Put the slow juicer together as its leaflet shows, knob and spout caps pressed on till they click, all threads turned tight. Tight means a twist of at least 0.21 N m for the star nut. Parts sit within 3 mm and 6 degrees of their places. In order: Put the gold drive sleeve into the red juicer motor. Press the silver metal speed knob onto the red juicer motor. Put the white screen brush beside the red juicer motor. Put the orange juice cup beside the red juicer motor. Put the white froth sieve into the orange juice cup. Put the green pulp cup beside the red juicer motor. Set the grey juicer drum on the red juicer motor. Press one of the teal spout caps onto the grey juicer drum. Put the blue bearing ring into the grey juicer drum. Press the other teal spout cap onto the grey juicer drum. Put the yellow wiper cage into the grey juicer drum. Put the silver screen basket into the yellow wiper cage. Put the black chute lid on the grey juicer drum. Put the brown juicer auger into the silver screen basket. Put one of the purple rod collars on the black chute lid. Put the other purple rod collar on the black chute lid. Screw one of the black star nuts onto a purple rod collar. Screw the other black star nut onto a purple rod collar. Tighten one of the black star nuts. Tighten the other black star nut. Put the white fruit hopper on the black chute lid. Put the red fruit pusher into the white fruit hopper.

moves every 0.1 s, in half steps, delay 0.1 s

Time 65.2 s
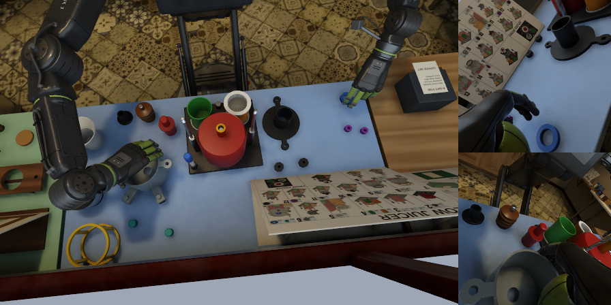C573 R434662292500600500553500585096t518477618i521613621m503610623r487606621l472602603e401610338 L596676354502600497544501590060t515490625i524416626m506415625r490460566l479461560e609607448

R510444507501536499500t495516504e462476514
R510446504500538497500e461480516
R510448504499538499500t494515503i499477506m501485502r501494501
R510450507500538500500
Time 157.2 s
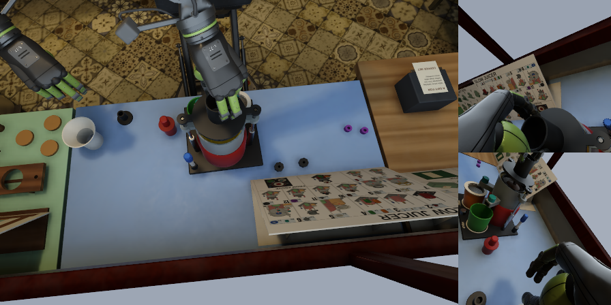C573 R404625330500600499574499432021t515529624i524565625m506565625r490540566l479539559e345603404 L492611312499600499443500582045t516483624i524424626m506423625r490457556l478458551e548554366

L500508503
L503508503
L503508503
L503508503
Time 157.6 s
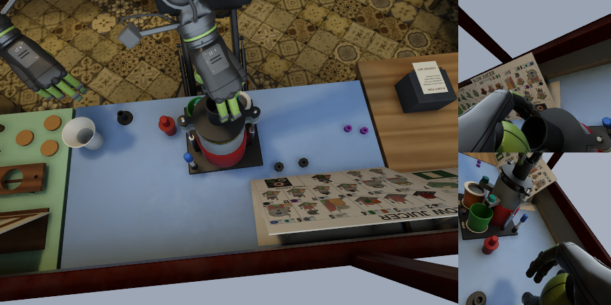C573 R404625330500600499574499432021t515529624i524565625m506565625r490540566l479539559e345603404 L491614312499600499443500582045t516483624i524424626m506423625r490457556l478458551e548555365

L503508503
L501508501
L501510501
L503510503
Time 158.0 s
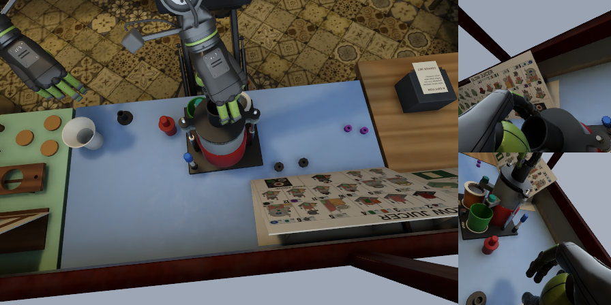C573 R404625330500600499574499432021t515529624i524565625m506565625r490540566l479539559e345603404 L491616312499600499443500582045t516483624i524424626m506423625r490457556l478458551e548556364

L503508503
L503506503
hold
L500500503t499482497m501509498
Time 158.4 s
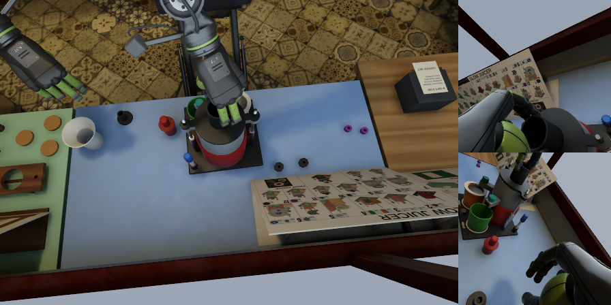C573 R404625330500600499574499432021t515529624i524565625m506565625r490540566l479539559e345603404 L492618312499600499443500582045t516483624i524424626m506423625r490457556l478458551e548557363

L500498503
hold
Lt500486498i499507499m500507499
L503500503t500495500i500502500m500502500
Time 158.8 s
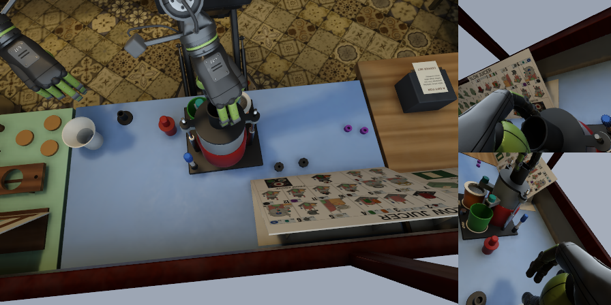C573 R404625330500600499574499432021t515529624i524565625m506565625r490540566l479539559e345603404 L491618312499600499443500582045t515484624i524424626m507423626r490457556l478458551e548557363

Lt500501500i500499500m500499500
Lt500503500i500496500m500497500
Lt500505500i500495500m500495500
L501490501t500507500i500492500m500492500r500500503l500500503
